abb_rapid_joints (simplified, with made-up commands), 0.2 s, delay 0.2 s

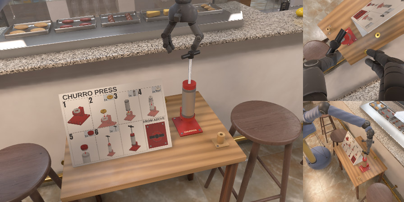R joints -20 132 -41 63 -40 63 41, 462 -1081 377, 0 1 -100, 71 70 1, 70, tips 0 -46 176, 15 47 178, -15 46 178. Torso joints 638. Base. Camera -351 -673 758, 78 -25 -57, -34 -94 -5
MoveAbsJ [-19.8,132.3,-41.3,63.5,-40.2,62.7,40.7], v10, fine, tool0;
g_MoveTo 70.0;
Set_thumb [0.0,-46.1,176.1];
Set_index [15.2,46.5,178.3];
Set_middle [-15.2,46.4,178.1];
Set_torso [637.9];
Set_base [0.0,0.0,0.0];

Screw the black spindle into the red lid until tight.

MoveAbsJ [-19.2,131.8,-42.5,63.0,-40.0,62.7,39.9], v40, fine, tool0;
g_MoveTo 76.6;
Set_thumb [0.0,-51.8,177.3];
Set_index [15.2,47.5,178.3];
Set_middle [-15.2,46.7,178.1];
